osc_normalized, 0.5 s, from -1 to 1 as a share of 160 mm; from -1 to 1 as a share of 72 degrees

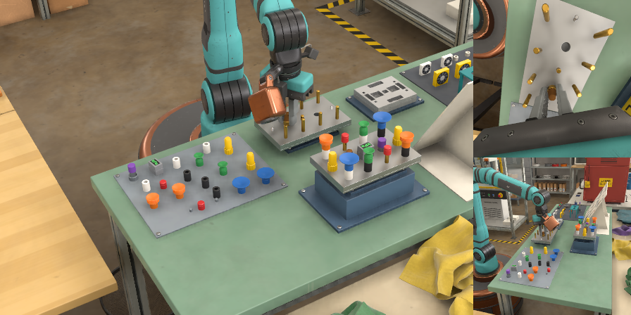R 603 103 55, 0 1 -100, 62 79 0, 17. Camera 2078 -114 1068, -80 5 -60, 11 99 -6

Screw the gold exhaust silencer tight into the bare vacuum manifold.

[0.003, 0.003, -0.002, 0.000, 0.000, -0.822, 0.83]
